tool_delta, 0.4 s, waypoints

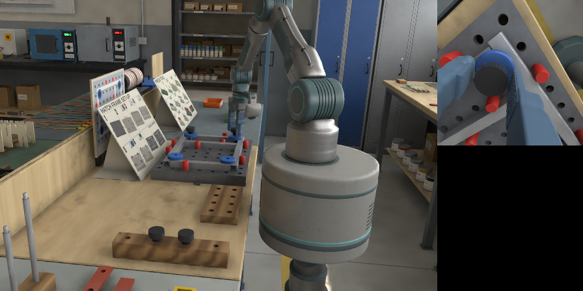R 98 497 1739, 0 100 0, 50 0 -87, 47. Base. Camera 598, 1 31 95, 100 -2 0

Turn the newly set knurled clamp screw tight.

R514491500500500403500 B500500500
